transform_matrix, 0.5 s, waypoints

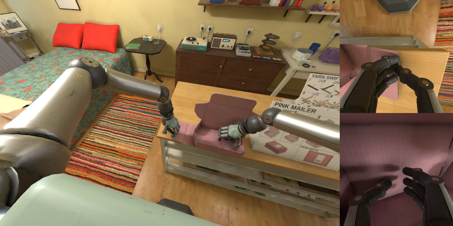R 592 -200 845, 14 33 -93, -1 94 34, 22, tips 0 -18 142, 23 21 147, 0 21 146, -23 22 146. L 542 111 852, -2 -21 -98, 11 97 -21, 0, tips 0 5 144, 23 -2 145, 0 -9 148, -23 -2 145. Base. Head 15 49. Camera 126 20 1533, 63 17 -76, 26 -97 0
right matrix: -0.990 -0.011 0.141 0.592 0.037 0.942 0.334 -0.200 -0.136 0.336 -0.932 0.845; gripper: 0.022; thumb: 0.000 -0.018 0.142; index: 0.023 0.021 0.147; middle: 0.000 0.021 0.146; ring: -0.023 0.022 0.146
left matrix: -0.993 0.113 -0.023 0.542 0.115 0.972 -0.206 0.111 -0.001 -0.207 -0.978 0.852; gripper: 0.000; thumb: 0.000 0.005 0.144; index: 0.023 -0.002 0.145; middle: 0.000 -0.009 0.148; ring: -0.023 -0.002 0.145
base: 0.000 0.000 0.000
head: 0.261 0.859

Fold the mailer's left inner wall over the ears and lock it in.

right matrix: -0.990 -0.011 0.138 0.591 0.037 0.939 0.343 -0.197 -0.134 0.345 -0.929 0.837; gripper: 0.035; thumb: 0.000 -0.032 0.148; index: 0.023 0.022 0.147; ring: -0.023 0.021 0.146
left matrix: -1.000 0.029 -0.010 0.559 0.030 0.915 -0.402 0.064 -0.002 -0.402 -0.915 0.876; gripper: 0.025; thumb: 0.000 0.021 0.145; index: 0.023 -0.019 0.146; middle: 0.000 -0.015 0.146; ring: -0.023 -0.018 0.147
base: 0.000 0.000 0.001
